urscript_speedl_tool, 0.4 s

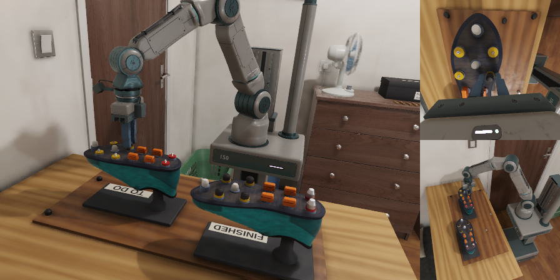R -210 322 798, 0 100 0, 17 0 99, 24. Base. Camera 1334, 2 36 93, 100 -6 0

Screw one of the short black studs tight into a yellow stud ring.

speedl(in_tool([0.000, 0.000, 0.000, -0.01, 0.01, -2.25]), a=5)
rq_move(199)
set_base([0.000, 0.000, 0.000])
